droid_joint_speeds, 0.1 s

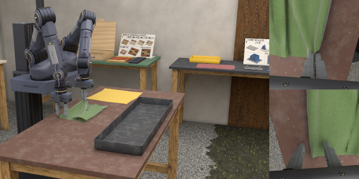R joints 25 37 -12 125 -50 12 -75, 308 -363 20, 0 0 -100, 100 -1 0, 38. L joints -44 66 4 98 -32 35 -15, 330 -124 45, 0 0 -100, -100 0 0, 2. Torso joints 573. Base. Camera 1222 -1916 618, -29 92 -25, 95 30 1

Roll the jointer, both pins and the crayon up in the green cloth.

[0.06, 0.11, 0.02, -0.08, -0.01, -0.03, -0.01, 0.69, 0.00, 0.00, 0.00, -0.01, 0.00, 0.00, 0.00, 0.95, 0.000, 0.000, 0.000, 0.00]
